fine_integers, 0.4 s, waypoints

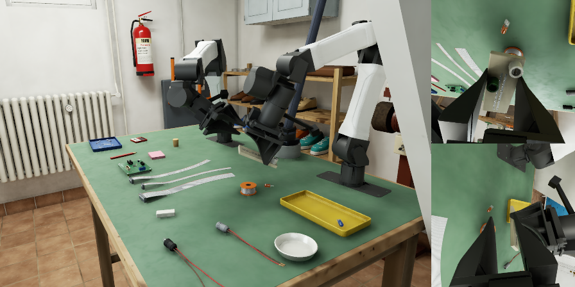R 270 54 154, -44 69 -58, -22 54 81, 30. L 284 182 97, 25 -37 -89, 60 78 -16, 43. Camera 870 774 372, -56 -78 -27, -81 59 -3
26951,5448,15375,5873,-24821,-12412,2954,28450,18223,9733,8410,26177,-4015,4291

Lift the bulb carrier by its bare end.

27059,6387,15453,6077,-24697,-12616,2946,23315,16037,10341,11385,24120,-4800,3291
